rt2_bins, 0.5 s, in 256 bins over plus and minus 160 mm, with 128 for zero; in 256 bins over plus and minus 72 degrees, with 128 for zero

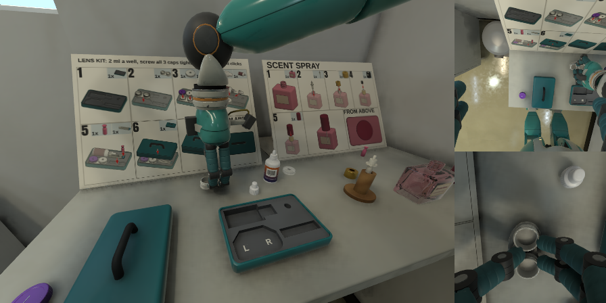R 460 -63 26, 0 0 -100, -100 -9 0, 11, tips 0 -14 145, 12 15 147, -12 14 147. L 493 134 387, 0 0 -100, 0 -100 0, 126, tips 0 75 145, 12 -74 147, -12 -74 147. Base. Head -14 26. Camera 194 -23 216, 87 -22 -44, -25 -97 0

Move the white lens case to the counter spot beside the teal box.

0 128 128 125 128 128 128 255 128 128 128 128 128 128 128 128 128 128 128 128 128 128 128 0 128 128 128 128 128 128 128 128 128 128 128 128 128 128
